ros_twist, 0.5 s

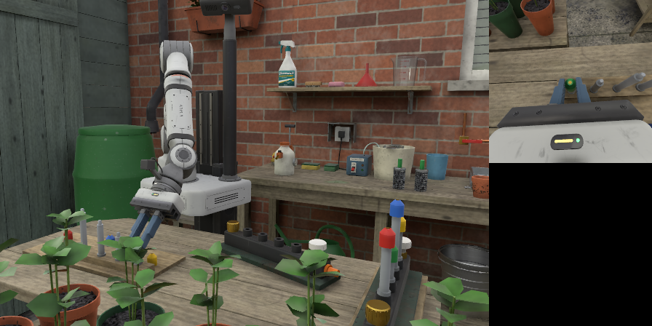R 569 463 78, 71 17 -68, 25 -97 1, 20. Camera 1053 1165 373, -76 -63 -15, -64 77 1

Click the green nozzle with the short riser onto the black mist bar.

twist: {linear: {x: -0.053, y: 0.040, z: 0.096}, angular: {x: 0.00, y: 0.00, z: 0.09}}
gripper: {position: 0.001}
